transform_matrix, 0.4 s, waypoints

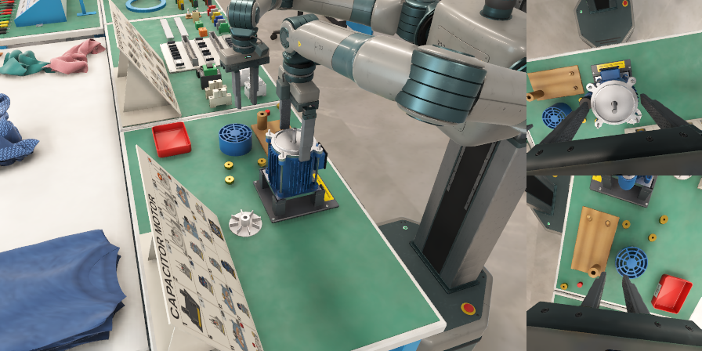R 574 -288 948, 0 0 -100, 99 13 0, 38. L 540 1 1006, 0 0 -100, 1 100 0, 122. Base. Camera 878 769 1621, -24 -71 -66, -95 32 0
right matrix: -0.133 0.991 -0.002 0.574 0.991 0.133 0.000 -0.288 0.000 -0.002 -1.000 0.948; gripper: 0.038
left matrix: -1.000 0.012 0.005 0.540 0.012 1.000 0.002 0.001 -0.005 0.002 -1.000 1.006; gripper: 0.122
base: 0.000 0.000 0.000

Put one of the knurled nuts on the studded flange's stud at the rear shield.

right matrix: -0.133 0.991 -0.001 0.573 0.991 0.133 -0.001 -0.191 -0.001 -0.001 -1.000 0.897
left matrix: -0.997 0.079 0.004 0.547 0.079 0.997 -0.001 0.024 -0.004 -0.001 -1.000 1.059
